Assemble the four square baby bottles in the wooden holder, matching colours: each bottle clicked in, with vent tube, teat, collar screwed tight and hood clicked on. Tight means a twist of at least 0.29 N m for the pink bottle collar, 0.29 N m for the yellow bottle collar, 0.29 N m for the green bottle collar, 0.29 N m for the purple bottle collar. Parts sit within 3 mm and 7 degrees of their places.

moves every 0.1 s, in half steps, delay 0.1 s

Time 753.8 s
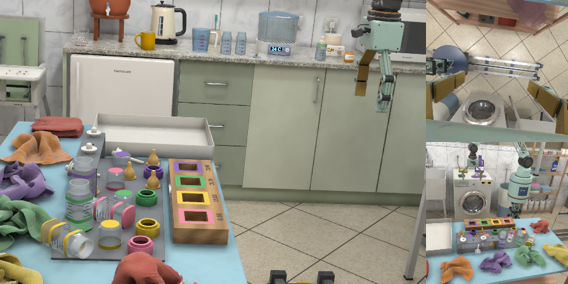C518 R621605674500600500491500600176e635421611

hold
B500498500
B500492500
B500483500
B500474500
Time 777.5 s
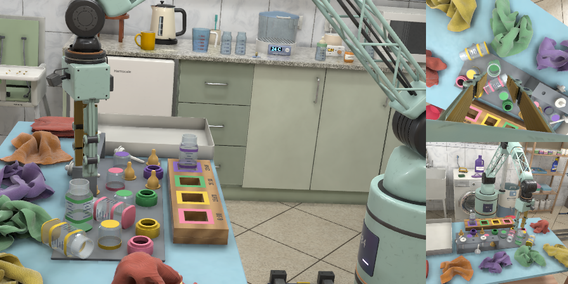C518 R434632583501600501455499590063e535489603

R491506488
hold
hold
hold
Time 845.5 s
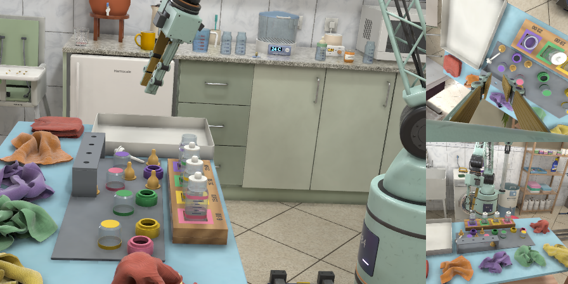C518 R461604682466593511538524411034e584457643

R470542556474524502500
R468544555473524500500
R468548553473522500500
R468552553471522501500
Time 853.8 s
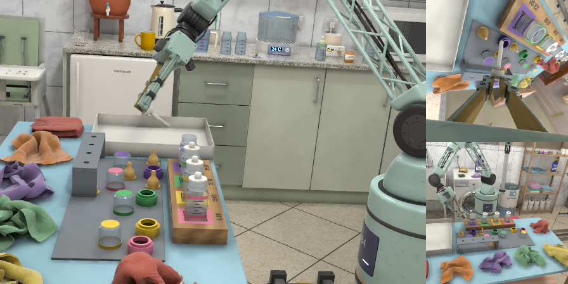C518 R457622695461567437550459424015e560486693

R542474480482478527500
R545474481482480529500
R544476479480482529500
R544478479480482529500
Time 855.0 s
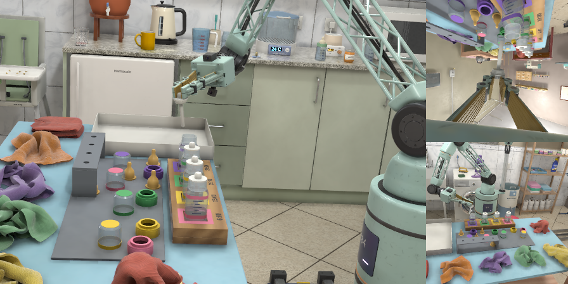C518 R487608681456512411589491455015e565496712

R535510483490494517500
R522516490
R511512495499496502500
hold
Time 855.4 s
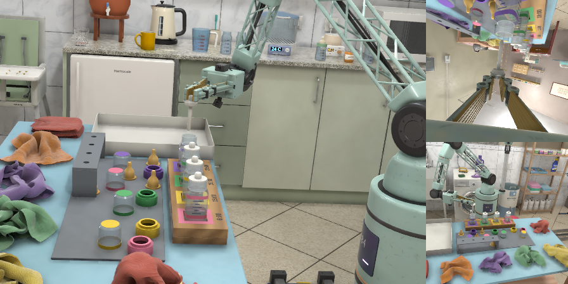C518 R494609678458500409591500458015e563502718

hold
hold
R500514500500500498500
R498528500
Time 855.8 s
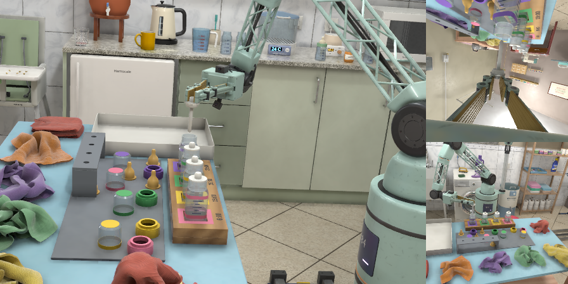C518 R495610678459500409591500459015e562503718

R498546500500500498500
R498558500501500496500
R498570500
R500572500
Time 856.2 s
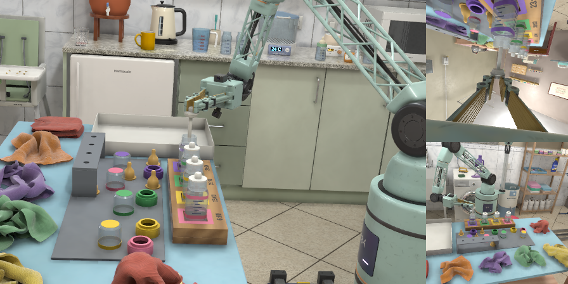C518 R494619678459500409591498459015e559510722

R500562500
R500544500
R500530500
R500520500
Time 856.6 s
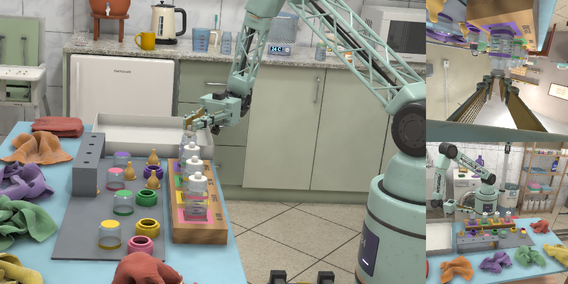C518 R494632678459499409591498459015e554520727

R500512500
hold
hold
R500502500500500500514
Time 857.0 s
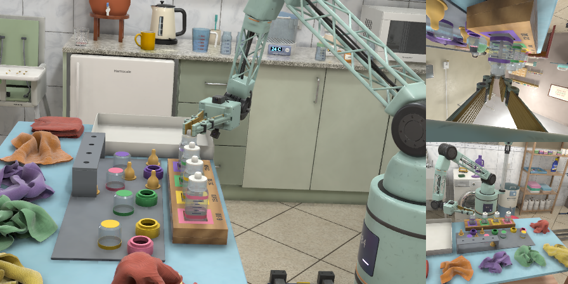C518 R494635678459500409591498459015e553522728

hold
hold
hold
hold
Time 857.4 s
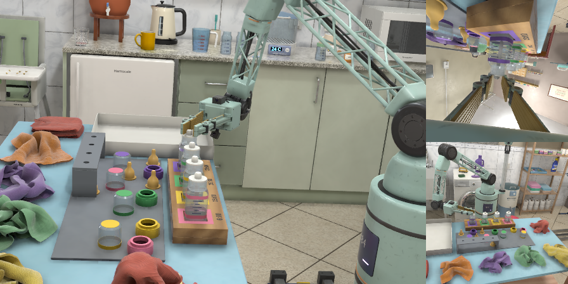C518 R494635678459500409591498459030e553522728

hold
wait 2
R503500512
R510500524
R519500543502500500500
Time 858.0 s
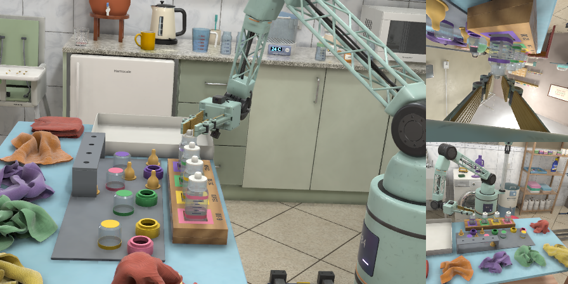C518 R495635679459500409591498459030e553522728

R521502553504500499520
R509502547512500497500
R491504531522500497500
R482504519532498494500
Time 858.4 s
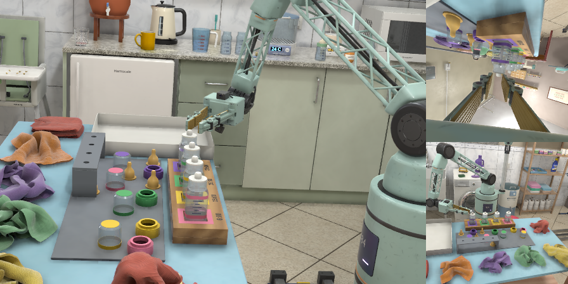C518 R498635689459506409591500459030e559521733

R475506516535498494500
R475506514537498493500
R472506513538500495500
R473506508540498495500
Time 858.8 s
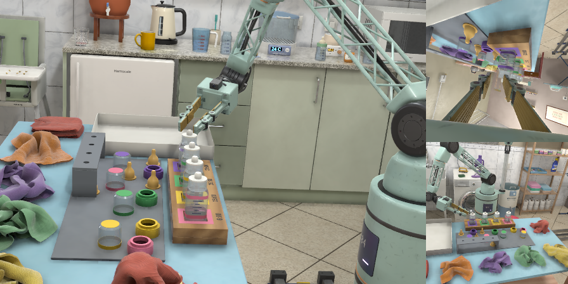C518 R492637693462530413592506462045e562510724

R473508508539498493500
R471508509537496493500
R471506509537496493500
R473508507539496493500
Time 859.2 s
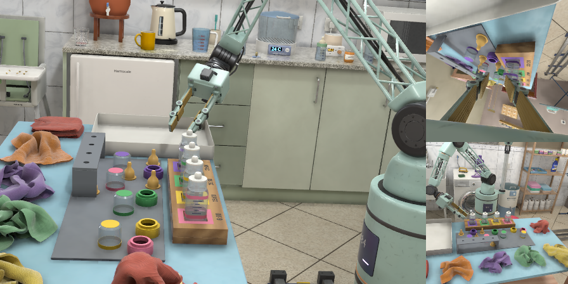C518 R486639695466554423594512467050e562498712

R475508506539496493500
R472508505537494491500
R473508507537492491500
R472510505537492491500
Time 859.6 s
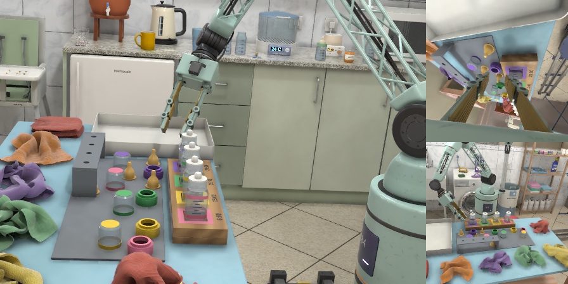C518 R480640696473574438596514475050e562489699

R472510505537494491500
R472512505537492491500
R474512504537492491500
R474512502536492489500
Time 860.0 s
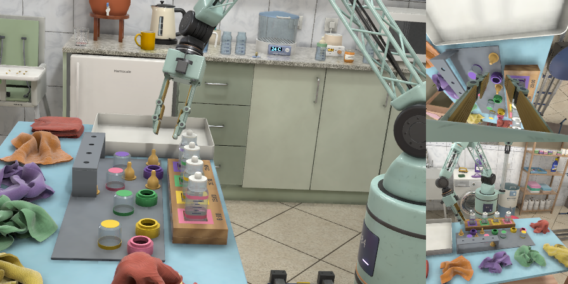C518 R474643698482589458598513485050e559484687

R476514502536492487500
R474518504536490487500
R476518504536490487500
R480520503534492488500
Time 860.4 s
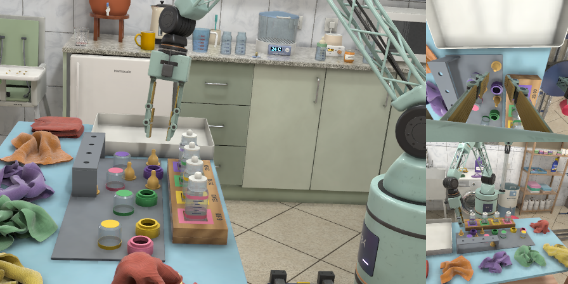C518 R469646699492598481600507495050e553483675

R484522500530492489500
R488522501521494493500
R494520499513496495500
R500514502
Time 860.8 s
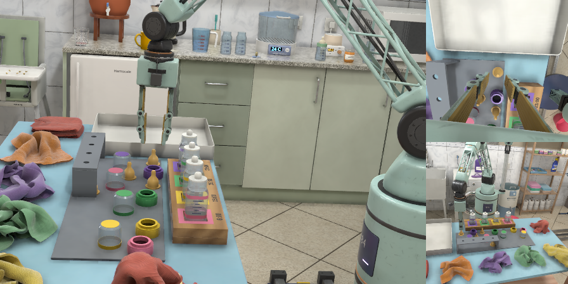C518 R465650699499600498600501501050e546485667

hold
hold
hold
hold
hold
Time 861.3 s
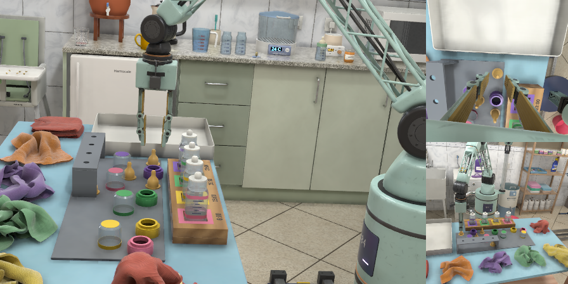C518 R465651699500600500600500501050e545486666

R500510500
R502520500
R504536501
R506546501
R502550501
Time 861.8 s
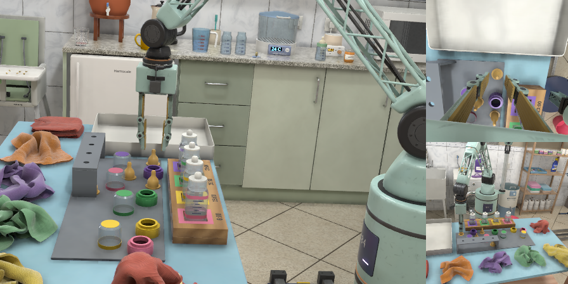C518 R466655699500600500600500501050e543488667

R502544500
R500532500
R500520500
hold
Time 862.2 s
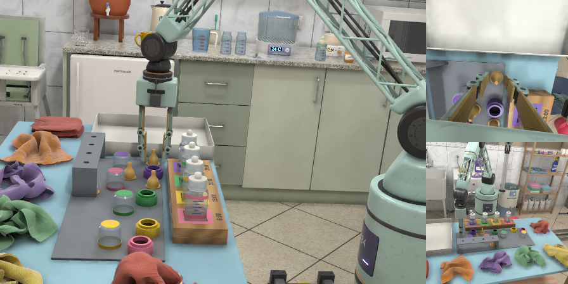C518 R466665699501600500600499501050e539493669

hold
hold
R500500498500500500480
R500502498
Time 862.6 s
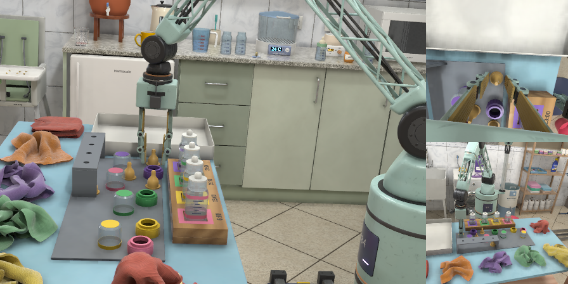C518 R466666699500600500600500501050e538493669

R500502500
hold
hold
hold
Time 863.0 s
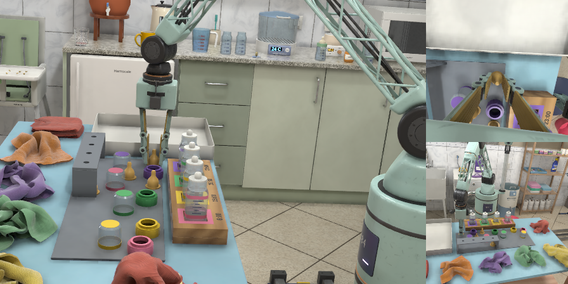C518 R466666699500600500600500501032e538493669

R500500500500500500497
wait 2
R500488500
R502472500500498500500
R507450494500490500500
R512436489500482500500
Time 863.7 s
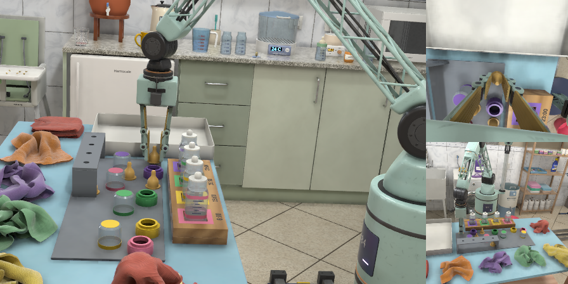C518 R466662699500600500600500503032e539492669

R520428481500472500500
R525430475500466500500
R532432472500464498500
R534432471500464498500
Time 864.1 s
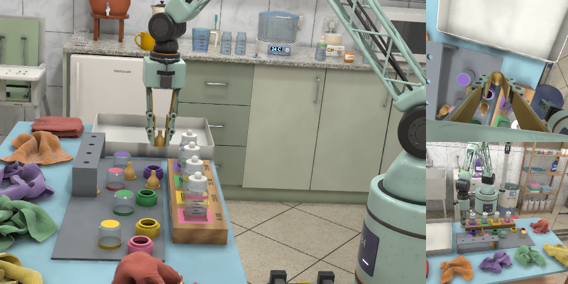C518 R471647694499600501597501525032e549481663

R536434469500464498500
R539436464499464496500
R540440462499464496500
R542444461497466497500
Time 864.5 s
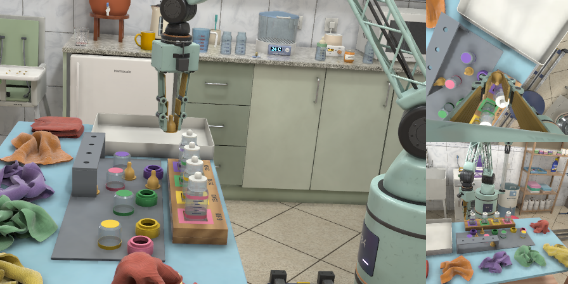C518 R479632687499600501586500551032e561471656

R546448460497466497500
R547458458499466496500
R544478461499470496500
R535500467497478497500
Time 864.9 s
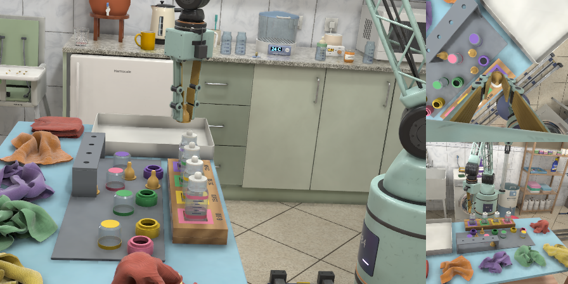C518 R489622678499600501570500571032e574462649

R522518480497486497500
R510522491
R502518500500498498500
hold
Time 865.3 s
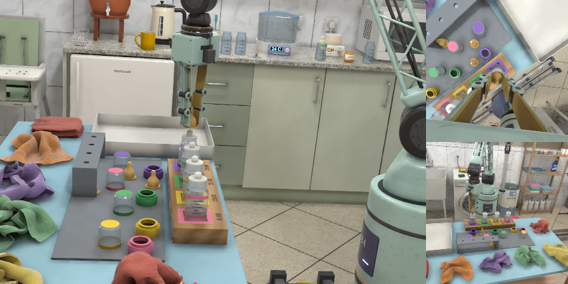C518 R493625674500600500564499577032e576461647

hold
hold
R499506502
R499514502
R499522502
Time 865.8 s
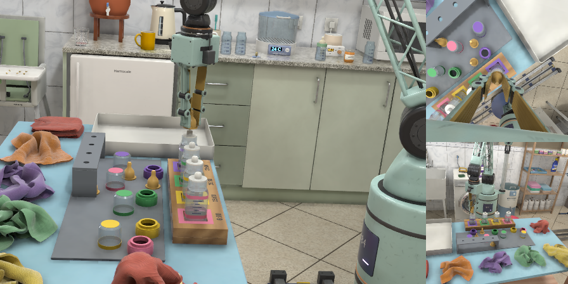C518 R493626674500600500563499577032e575461647

R500524500
R500522500
R500516500
R500508500
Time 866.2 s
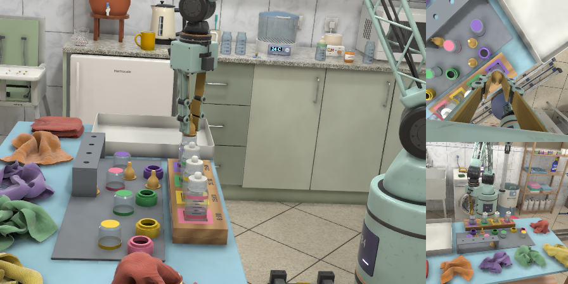C518 R493631675501600500563499577032e572463649

hold
hold
R500500500500500500510
hold
hold
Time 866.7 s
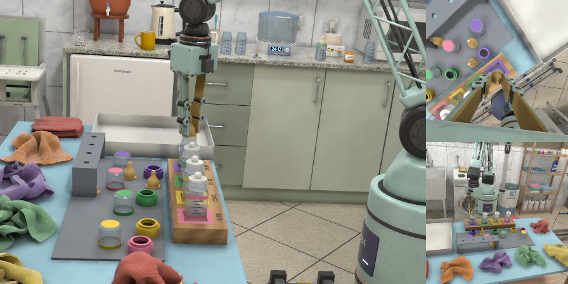C518 R493632675501600500563499577032e572463649

hold
hold
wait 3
R500490500
R500474500
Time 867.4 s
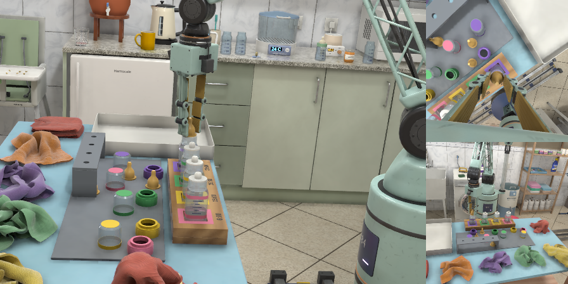C518 R493632675501600500563499577042e572463649

R498450499500498500500
R492436500500494500528
R477440497500486500500
R460458497498478500500
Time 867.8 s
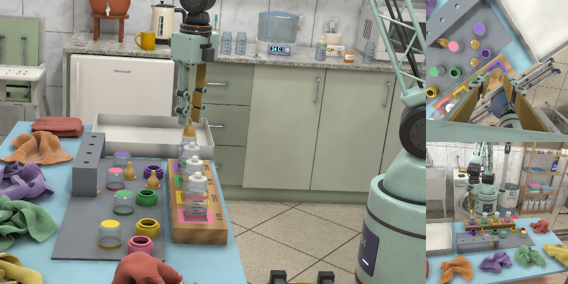C518 R492622675500600501562499579042e577460647

R441494496498472499500
R431526494500468498500
R433554494500466500500
R445566495500464502500
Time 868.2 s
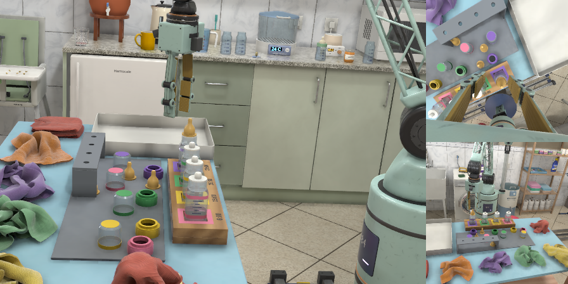C518 R481619674501600500545500589070e571464647

R458574498501464504500
R464580496499466504500
R475582498499466502500
R481584498500464502500
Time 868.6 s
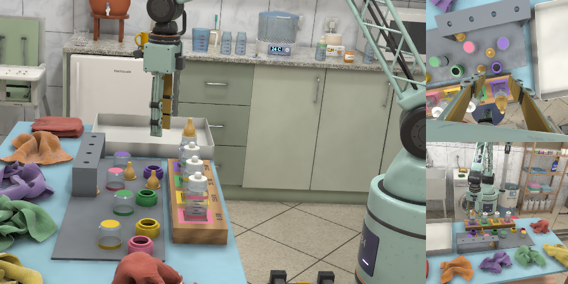C518 R471634673501600500520500598070e556473649

R487580497501468504500
R493572498501474504500
R498554500501484504500
R500534500500492502500
